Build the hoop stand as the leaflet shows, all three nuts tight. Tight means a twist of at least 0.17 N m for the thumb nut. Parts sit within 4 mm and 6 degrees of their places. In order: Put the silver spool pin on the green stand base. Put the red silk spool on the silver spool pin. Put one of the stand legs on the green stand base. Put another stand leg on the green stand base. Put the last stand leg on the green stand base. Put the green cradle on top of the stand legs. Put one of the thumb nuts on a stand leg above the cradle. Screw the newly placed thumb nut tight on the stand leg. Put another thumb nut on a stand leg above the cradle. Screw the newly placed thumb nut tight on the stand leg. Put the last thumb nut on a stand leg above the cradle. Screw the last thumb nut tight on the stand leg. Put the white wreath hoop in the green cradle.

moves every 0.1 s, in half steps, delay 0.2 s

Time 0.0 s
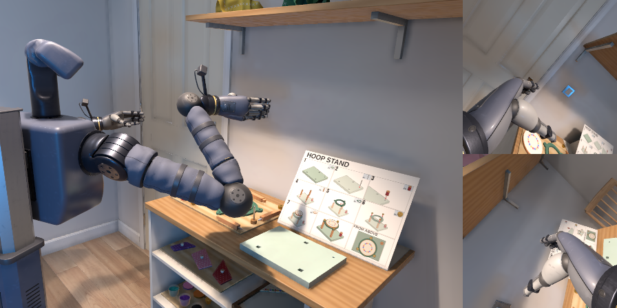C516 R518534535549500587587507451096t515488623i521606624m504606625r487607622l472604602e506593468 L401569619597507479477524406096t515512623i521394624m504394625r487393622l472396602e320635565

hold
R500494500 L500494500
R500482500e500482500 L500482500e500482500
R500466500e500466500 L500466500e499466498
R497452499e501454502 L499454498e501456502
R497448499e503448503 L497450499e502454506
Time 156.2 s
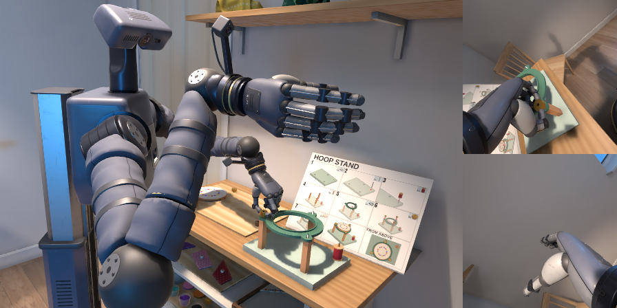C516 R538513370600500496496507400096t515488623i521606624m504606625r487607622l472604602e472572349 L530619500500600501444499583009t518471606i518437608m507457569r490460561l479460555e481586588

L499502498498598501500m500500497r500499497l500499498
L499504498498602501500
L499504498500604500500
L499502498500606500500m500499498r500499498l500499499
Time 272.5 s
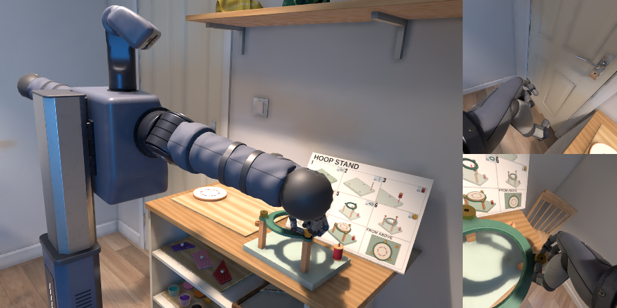C516 R558619468500600500595500468010t517530606i518563608m506545563r490543556l478542551e536560396 L412599631564571531543500410039t515490615i515416616m506457574r490460566l479461560e324533567

R500500500500494500500t500504498i501495498
R502500499500488500500t500500501i500499500
R502500499500468500500t500498500i500501500
R500500500500446500500t500497500i500502500
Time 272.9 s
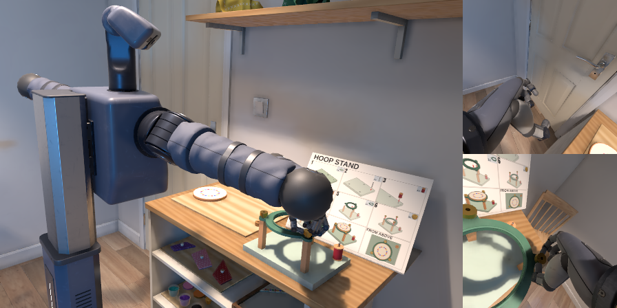C516 R558619468500600500596500471010t517530606i518564608m506545563r490543556l478542551e535559396 L412599631564571531543500410039t515490615i515416616m506457574r490460566l479461560e324533567

R500500500500422500500t500496501i500503500
R503498501500406500500t499494501i499506500m500499503r500499502l500499501
R500498500500404500500t499496499i499505499m500499506r500497503l501498505
R500498500501410502500r500498506l500499503
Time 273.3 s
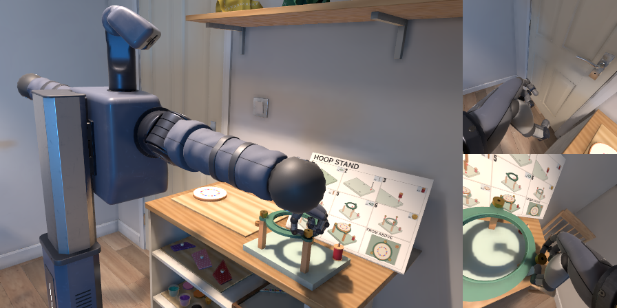C516 R558619468500600499598500518016t518526607i517567608m506545563r490543556l478542551e529552387 L412599631564571531543500410039t515490615i515416616m506457574r490460566l479461560e324533567

R501496502503420501500t500500499m500500506r500499504l501498504
R503496501503434501500t500501500i500499500m500500505l501498503
R503498501503442501500m500499505r500500502l501499503
R503498501502442499500r500500502e497502497
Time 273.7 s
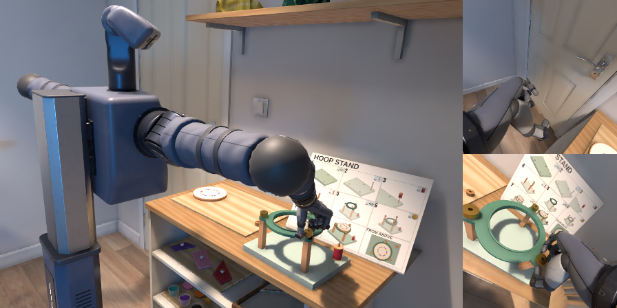C516 R558619468500600499564501577020t517523606i517571607m506544571r490540561l479539556e520541379 L412599631564571531543500410039t515490615i515416616m506457574r490460566l479461560e324533567

R502500499500442500500r500500502l500500502
R501500502500442500500r500500502
R501500502500442500500r500500502
R499500503500436500500r500500502
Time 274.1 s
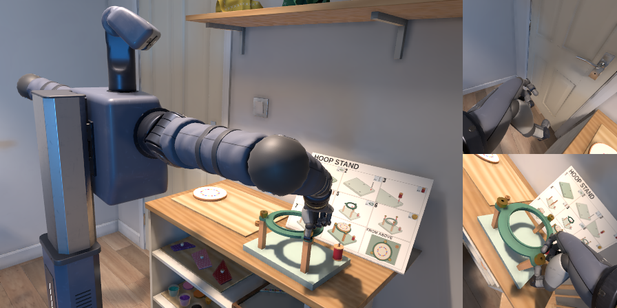C516 R559618469500600499531501595018t517524606i517570607m506543574r490540564l479539559e520541379 L412599631564571531543500410039t515490615i515416616m506457574r490460566l479461560e324534567

R499500503500422500500
R499500503500412500500
R499500503501404502500
R499500503501398502500
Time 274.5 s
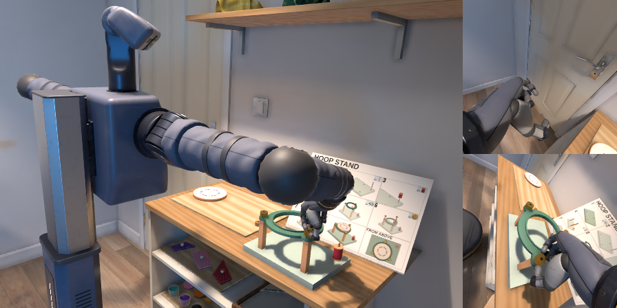C516 R558619469500600499470501595018t517524606i517570607m506543574r490540566l479539559e527549385 L412599631564571531543500410039t515490615i515416616m506457574r490460566l479461560e324533567

R498500501500396500500
R498500501499400498500e546538568
R498500501499416498500
R500500500497436499500
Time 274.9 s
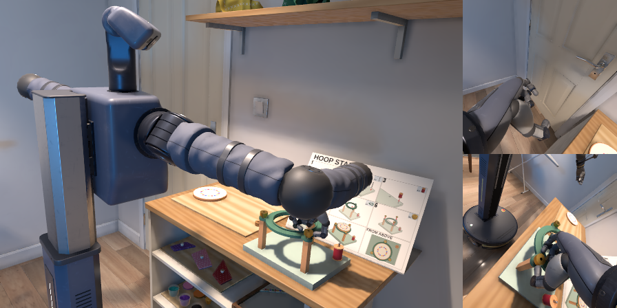C516 R558618469500600501417499555018t517524606i517570607m506543574r490540566l479539559e535558395 L412599631564571531543500410039t515490615i515416616m506457574r490460566l479461560e324533567

R499502498497466499500
hold
hold
R500500500500500500500
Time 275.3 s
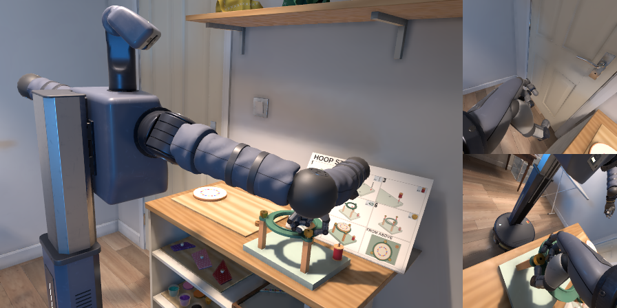C516 R558618470500600500402500520018t517524606i517570607m506543574r490540566l479539559e540562404 L412599631564571531544500410039t515490615i515416616m506457574r490460566l479461560e324533567

hold
hold
R502502499498502501500t501505500i501495500
R502502499498504501500
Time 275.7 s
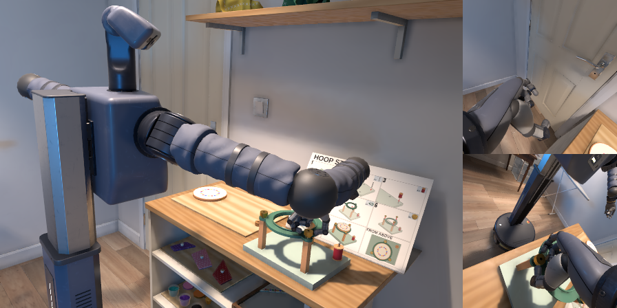C516 R558618469500600500402500519018t517524606i517570607m506543574r490540566l479539559e541562404 L412599631564571531543500410039t515490615i515416616m506457574r490460566l479461560e324533567

R502502499500504500500
Rt500502500i500495500
R500500500500502500500t500499500i499500500
R500500500500506500500t500500499i500497499m500500499r500500499
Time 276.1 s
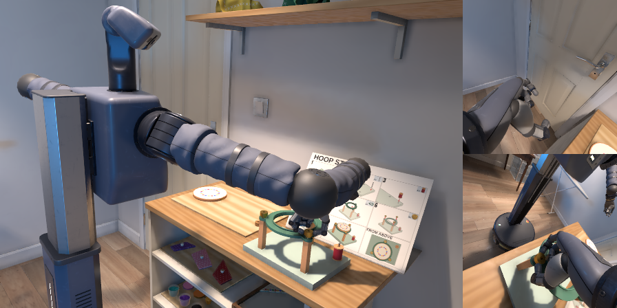C516 R558619469500600500402500522011t517528606i518565608m506543574r490540566l479539559e540562404 L412599631564571531543500410039t515490615i515416616m506457574r490460566l479461560e324533567

R500500500500524500500t500504497i501495497m500500497r500500497l501501498
R499500498500548500500t500508497i501492496
R501500497500574500500i501493497m500500497r500500497l501500497
R501500497500594500500t501508498i501491497m500500497r500500497l500500498
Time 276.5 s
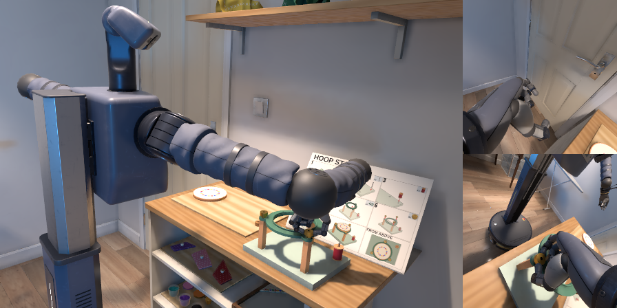C516 R558619470500600499406500534010t517528605i518564607m506543572r490540564l479539558e540562403 L412599631564571531543500410039t515490615i515416616m506457574r490460566l479461560e324533567

R501500497500604500500m500500497r500500497l500500498
R501500497502606499500m500500497r500500497l500500498
R501502497502598499500m500500497r500500497l500501498
R499502498500590500500
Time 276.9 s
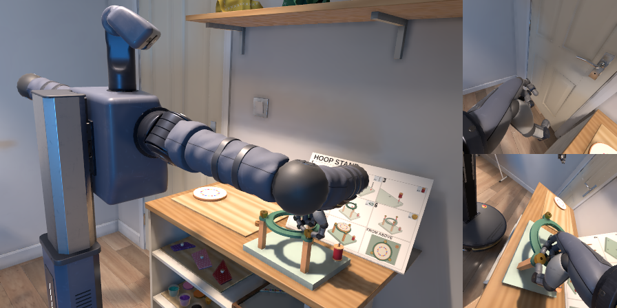C516 R559619469499600499452501587010t517529606i518564608m507543568r490540561l479539555e531554390 L412599631564571531543500410039t515490615i515416616m506457574r490460566l479461560e324533567

R499502498500578500500m500500497r500501498l500501498
R499502498501566497500
R499502498499558498500e485484489
R498502501500556500500m500501499r499501499l500501499 Le497506497
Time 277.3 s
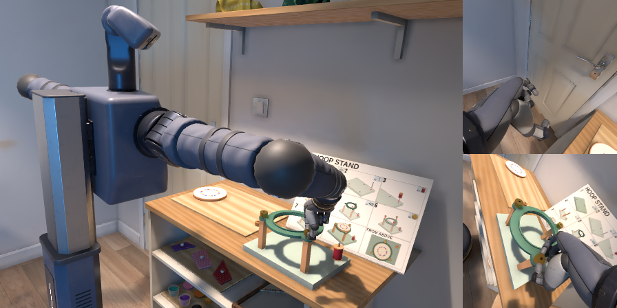C516 R559619469500600499519501598010t517529606i518564608m507543564r491541558l479540552e521541380 L412599631564571531544500410039t515490615i515416616m506457574r490460566l479461560e324533567

R498502501500556500500
R497502499501556502500
R499502498500558500500i502490496m500501499r500501499l500501499
R499502498500562500500
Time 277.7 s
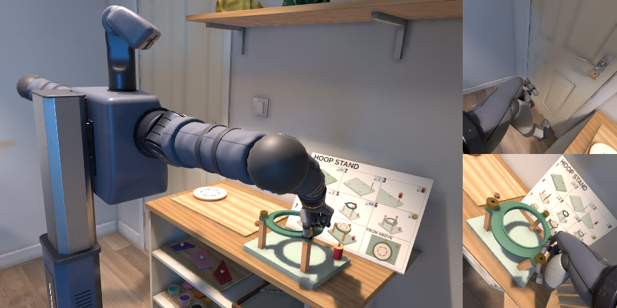C516 R558619469500600499553501585010t517529606i518564608m507544563r490542557l478541552e519541379 L412599631564571531543500410039t515490615i515416616m506457574r490460566l479461560e324534567

R500502500500574500500
R500502500498586501500
R500502500498596501500
R500502500498602501500
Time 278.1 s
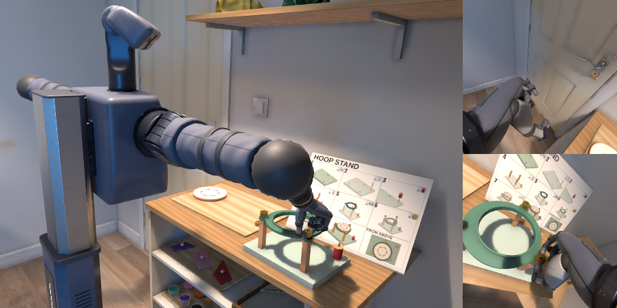C516 R558619468500600500588500547011t517529606i518564608m507545563r490542556l478542551e521543380 L412599631564571531543500410039t515490615i515416616m506457574r490460566l479461560e324534567

R498502501497590499500
R498502501497570499500
R498502501498542501500e527526539
hold
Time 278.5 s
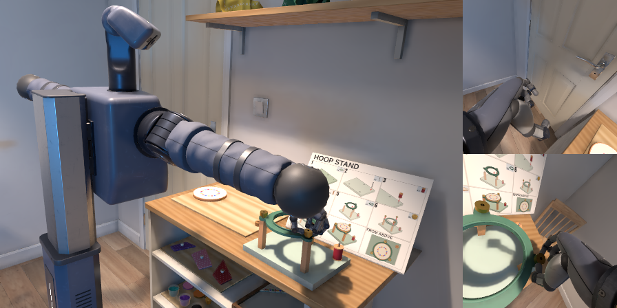C516 R558619468501600501598499481011t517529607i518564608m507545563r490542556l478542551e532556391 L412599631564571531543500410039t515490615i515416616m506457574r490460566l479461560e324534567

R499502498498504501500
hold
R500502500t502507497i501491496r500501500
R500502500499498503500t501503498i501496498
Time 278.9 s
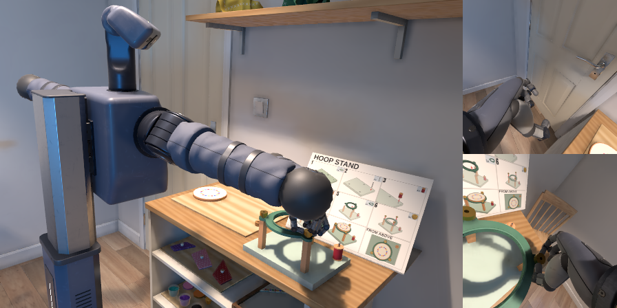C516 R558619468501600500595499469011t517529607i518564608m507545563r490542556l478542551e536559396 L412599631564571531544500410039t515490615i515416616m506457574r490460566l479461560e324534567

R500502500499492503500t500499500i501500500r500499500
R502502499498474501500t499498500i500502500r500499500
R502500499500452500500t499496501i499503500
R502500499500430500500t499495501i499504500
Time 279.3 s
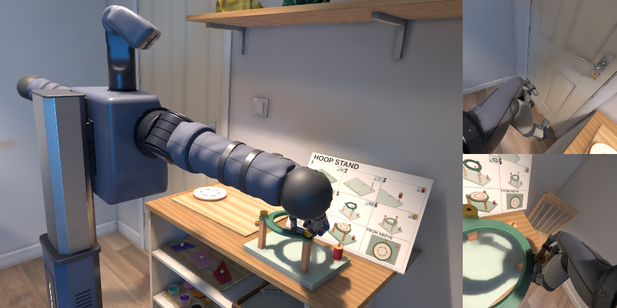C516 R558619468500600500598500478012t517528606i518565608m507545563r490542556l478542551e534558394 L412599631564571531543500410039t515490615i515416616m506457574r490460566l479461560e324534567

R500498500500410500500t499495500i499505500m500499504r500499502l500499501
R500498500501404502500t500498499m500499506r500499506l501497503
R500498500501408502500m500500506r500499505l501498506
R502498499503416501500m500500506l501498505
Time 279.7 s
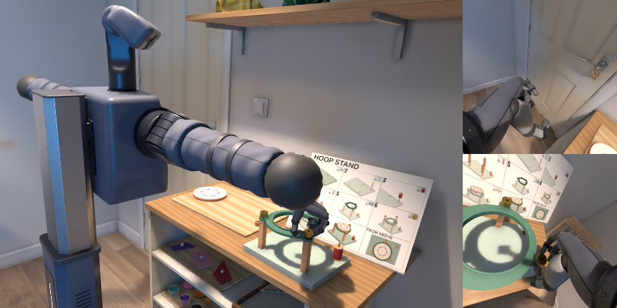C516 R558619468500600499595501530019t516523607i517570608m507544565r490541557l478542551e527550385 L412599631564571531543500410039t515490615i515416616m506457574r490460566l479461560e324534567

R503498501502430499500m500500505r500500502l500500502
R503498501502440499500m500499504r500500502l500500502
R502498499502444499500r500500502l500500502
R503498501502444499500m500500501r500500502
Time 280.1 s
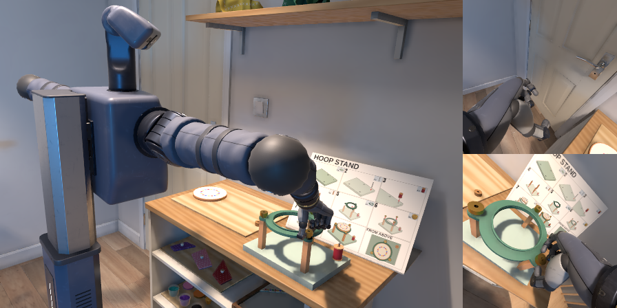C516 R558619469500600499562501578020t517523606i517571608m506544572r490541562l478539556e520541379 L412599631564571531543500410039t515490615i515416616m506457574r490460566l479461560e324534567

R503500501500444500500m500500501r500500502l500500502
R501500502500442500500r500500502
R501500502500438500500
R498500501501426502500
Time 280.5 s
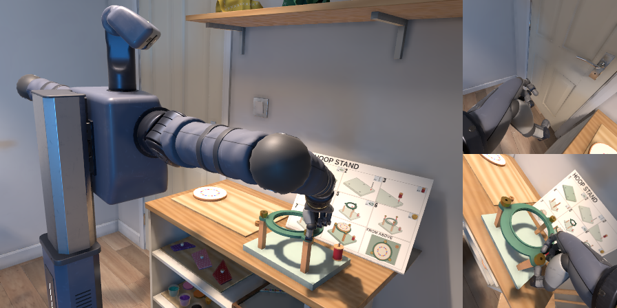C516 R559619469500600499525501597019t517523606i517571608m506543574r490541565l478539559e520541380 L412599631564571531543500410039t515490615i515416616m506457574r490460566l479461560e324534567

R497500503501412502500
R499500503500404500500
R499500503500398500500
R499500503500396500500
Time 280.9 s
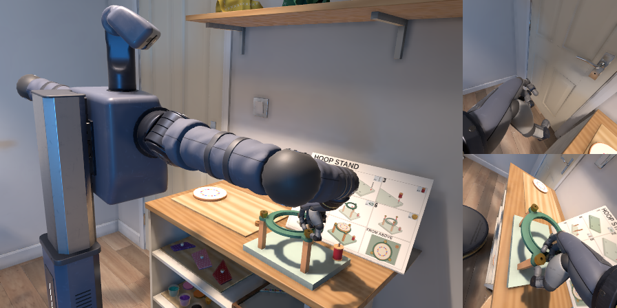C516 R559619469500600500458500591019t517523606i517571608m506543574r490541566l478539560e529551387 L412599631564571531543500410039t515490615i515416616m506457574r490460566l479461560e324534567

R498500501500398500500e550548572
R498500501498410501500
R500500500497428499500
R500502500497458499500
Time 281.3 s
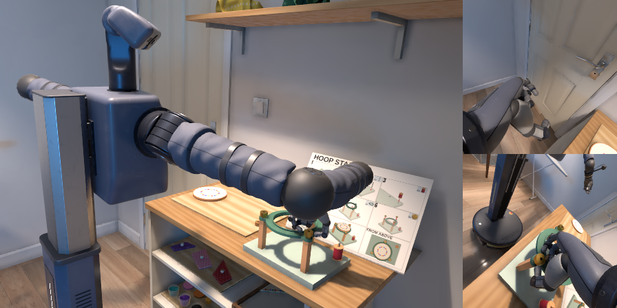C516 R558618469500600501411499545019t517523606i517571608m506543574r490541566l478539560e536560397 L412599631564571531544500410039t515490615i515416616m506457574r490460566l479461560e324534567

R499500498499484498500
R499500498
hold
hold
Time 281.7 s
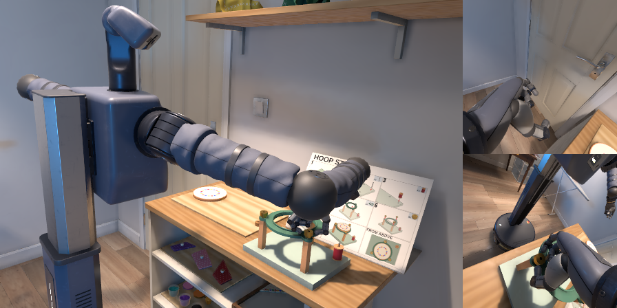C516 R558618469500600500402500519019t517523606i517571608m506543574r490541566l478539560e540563405 L412599631564571531543500410039t515490615i515416616m506457574r490460566l479461560e324534567

hold
R502502499498504501500t501505500i501495500
R501504497498508501500
R499502498500506500500i501495500
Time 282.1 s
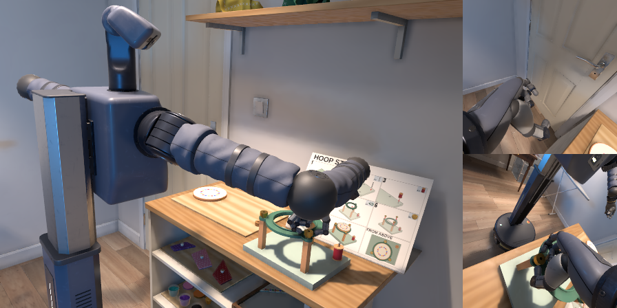C516 R558619469500600500402500520018t517524606i517570608m506543574r490541566l478539560e540563405 L412599631564571531543500410039t515490615i515416616m506457574r490460566l479461560e324534567

Ri500495500
R500500500500502500500t500501500i500495500
R500500500500506500500t500497500i500499499
R502500499500524500500t500502499i501497498m500500499r500500499l501500499
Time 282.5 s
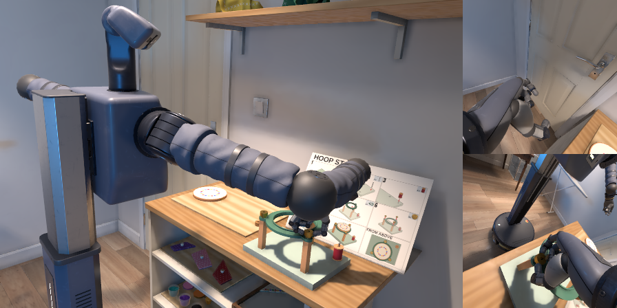C516 R558619469500600500403500523012t518528606i518565608m506543574r490541566l478539560e540563404 L412599631564571531543500410039t515490615i515416616m506457574r490460566l479461560e324534567

R502502499500548500500t500506497i501494496m500500497r500500497l501500497
R501502497500574500500t500508497i501492496
R501500497500594500500m500500497r500500497l501500497
R501498497502604499500t501508498i502490497m500500497r500500497l501500498
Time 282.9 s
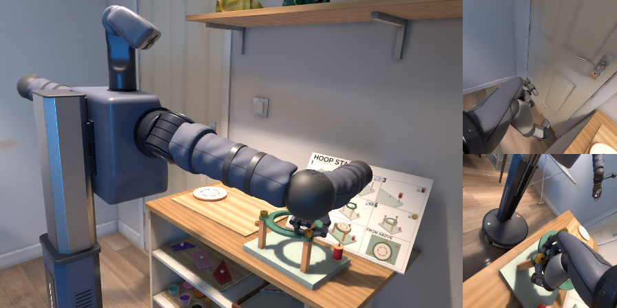C516 R559619469500600499412500548010t517529606i518563607m507543572r490541564l479539558e538561400 L412599631564571531543500410039t515490615i515416616m506457574r490460566l479461560e324534567

R501498497502604499500m500500497l500500498
R501500497502596499500i502490496m500500497r500500497l500500498
R501500497500586500500m500500497l500500498
R499500498500578500500m500500497r500501497l500501498
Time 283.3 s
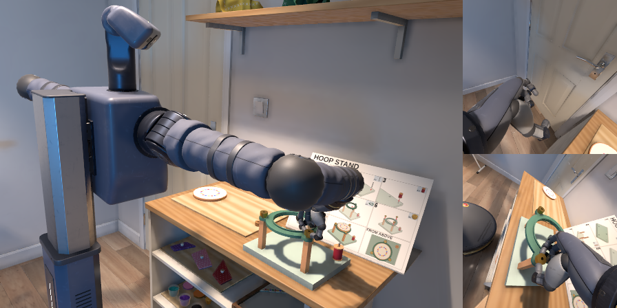C516 R559619469500600499469501595009t517529606i518563608m507544569r490540561l479539555e528550386 L412599631564571531543500410039t515490615i515416616m506457574r490460566l479461560e324534567

R499502498501566497500e474474479
R499502498502558499500t501507496m500500497l500501498
R499500498500556500500m500501498r499501498
R499500498500556500500
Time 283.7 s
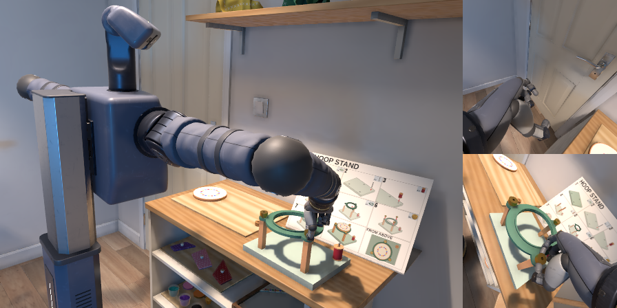C516 R559619468500600500529500596009t517529606i519563608m507544565r491541557l479541552e520541380 L412599631564571531543500410039t515490615i515416616m506457574r490460566l479461560e324534567

R498500501500556500500
R498500501500558500500t501507497m500501499r500501499l500501499
R500500500500560500500
R500502500500572500500
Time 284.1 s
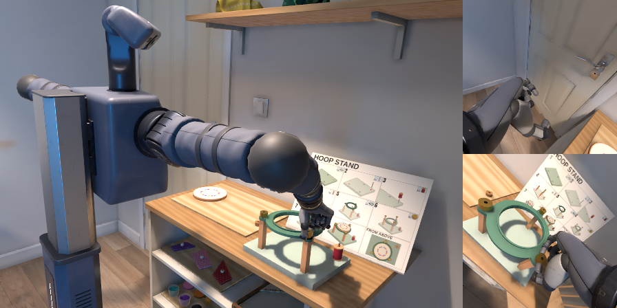C516 R558619468500600499566501575009t517530606i518563608m507545563r490542556l478541551e520540379 L412599631564571531543500410039t515490615i515416616m506457574r490460566l479461560e324534567

R500500500500584500500
R500500500500594500500
R500500500500602500500
R500500500499592498500
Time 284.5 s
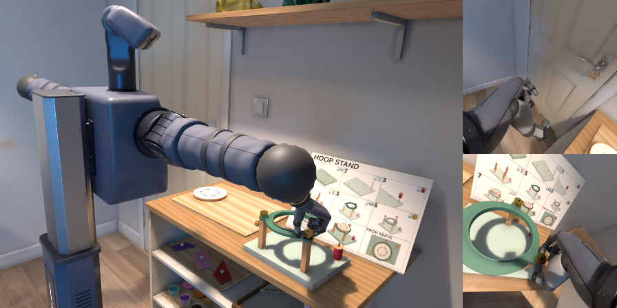C516 R558619468499600500594501533010t517530606i518563608m507545563r490543555l478542551e523545382 L412599631564571531543500410039t515490615i515416616m506457574r490460566l479461560e324534567

R500500500497572499500e545550561
R498500501498544501500
R498500501498518501500
hold
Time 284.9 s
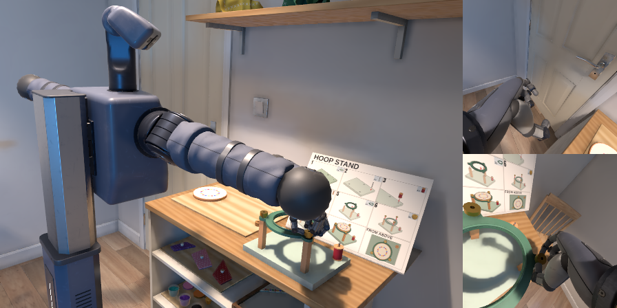C516 R558619468501600500596500471010t517530606i518563608m507545563r490543555l478542551e535559395 L412599631564571531544500410039t515490615i515416616m506457574r490460566l479461560e324534567

hold
Rt501507498i501491496
R500500500500496500500t500503498i500495498
R500500500500488500500t500499500i501500500
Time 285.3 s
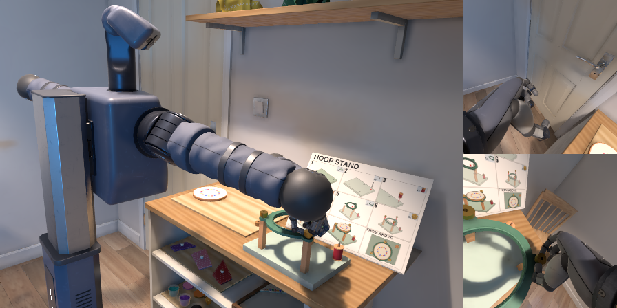C516 R558619468500600500595500469010t517530606i518563608m507545563r490543555l478542551e536560396 L412599631564571531543500410039t515490615i515416616m506457574r490460566l479461560e324534567

R502500499500468500500t500498500i500501500
R502500499501446502500t500497500i500502500
R499500498501422502500t499496500i499503499
R500498500500406500500t499494501i499506499m500499503r500499502l500499502
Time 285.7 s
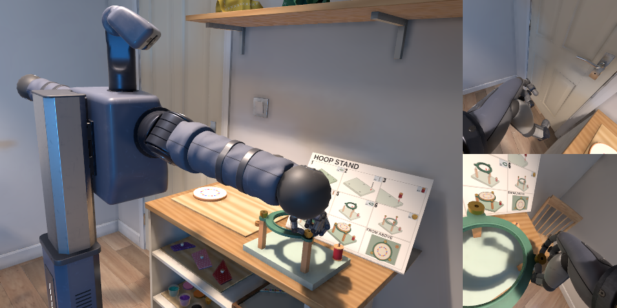C516 R559619468500600500600500492013t518527607i518565608m507545563r490543555l478542551e532555391 L412599631564571531543500410039t515490615i515416616m506457574r490460566l479461560e324534567

R500498500500404500500t499496500m500498507r500499504l500499503
R500498500501410502500t500499499m500498507r500498507l501498506
R503498501503420501500t500501499m500499507r500500505l500499504
R503498501504434500500m500500505r500500503l500500502
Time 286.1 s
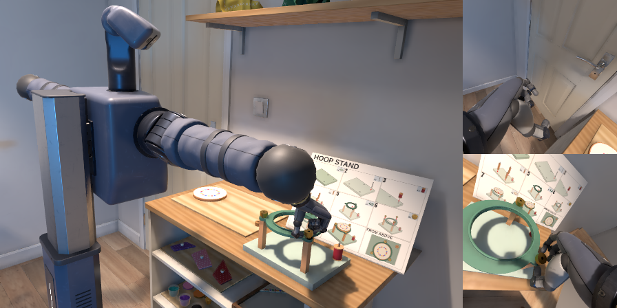C516 R558619468499600498586501551020t517522607i517571607m507543567r490541558l478541553e523546382 L412599631564571531543500410039t515490615i515416616m506457574r490460566l479461560e324534567

R503498501502442499500i500499500r500500502l500500502
R503498501502444499500r500500502
R503500501500444500500r500500502
R503500501500444500500r500500502l501500501
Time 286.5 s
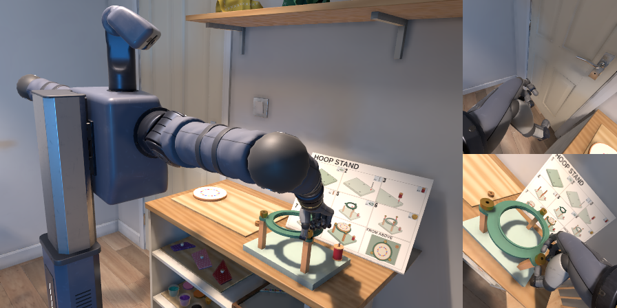C516 R559619468500600499546501589019t517523606i517570607m507543574r490541564l478540557e520540379 L412599631564571531543500410039t515490615i515416616m506457574r490460566l479461560e324534567

R501500502500444500500m500500501l501500501
R498500501500440500500r500499501
R498500501501424502500r500499501l500499501
R499500503501410502500
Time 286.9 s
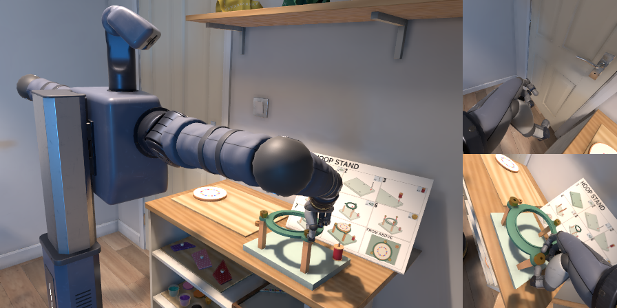C516 R559619468500600499511501599018t517524606i517570607m507543574r490541565l479540559e521542381 L412599631564571531543500410039t515490615i515416616m506457574r490460566l479461560e324534567

R500500504502402499500
R499500503500398500500
R498500501500396500500
R498500501500398500500
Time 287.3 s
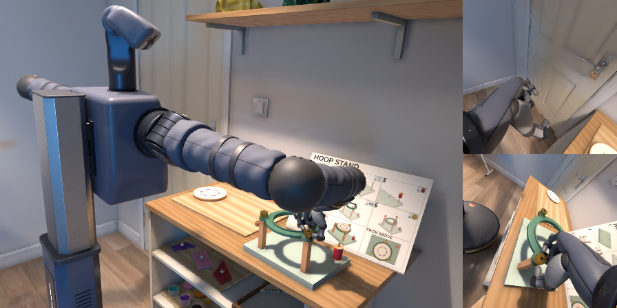C516 R559619469500600500446500584018t517524606i517570607m507543574r490540566l478539559e529552387 L412599631564571531543500410039t515490615i515416616m506457574r490460566l479461560e324534567

R498500501498414501500e537534563
R500500500497434499500
R500500500497462499500
hold
